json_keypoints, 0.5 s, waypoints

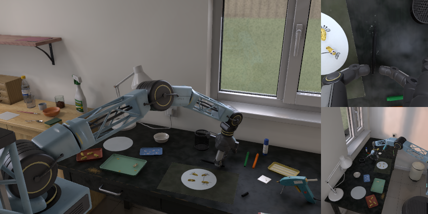R 905 -320 19, 4 14 -99, 100 -6 3, 21, tips 0 -23 158, 30 125 157, 0 21 160, -30 125 157. Camera -378 -690 865, 81 45 -37, 48 -88 -3
{"arm": {"points": [900.6, -337.1, 137.4, 884.4, -318.9, 18.2, 925.4, -321.1, 19.3], "thumb": [0.0, -23.2, 157.6], "index": [30.3, 124.7, 156.8], "middle": [0.0, 21.2, 160.1], "ring": [-30.3, 125.1, 156.6]}}

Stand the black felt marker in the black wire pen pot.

{"arm": {"points": [900.6, -337.1, 119.1, 884.5, -318.8, -0.2, 925.4, -321.1, 1.0], "thumb": [0.0, -22.8, 157.7], "index": [30.3, 124.0, 157.1], "middle": [0.0, 21.3, 160.1], "ring": [-30.3, 124.9, 156.7]}}
